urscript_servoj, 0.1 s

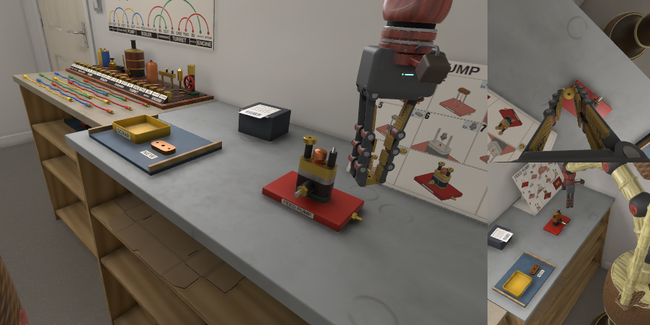R joints 5 29 26 74 -1 51 -67, 697 -62 984, 0 -1 -100, -88 47 0, 22. Torso joints 267. Camera 312 -327 1194, 45 77 -45, 88 -48 6
servoj([0.0911, 0.5041, 0.4480, 1.2890, -0.0088, 0.8967, -1.1708])
rq_move(213)
set_torso([0.267])

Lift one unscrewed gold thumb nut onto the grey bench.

servoj([0.1191, 0.5286, 0.4605, 1.2812, -0.0101, 0.8679, -0.7570])
rq_move(232)
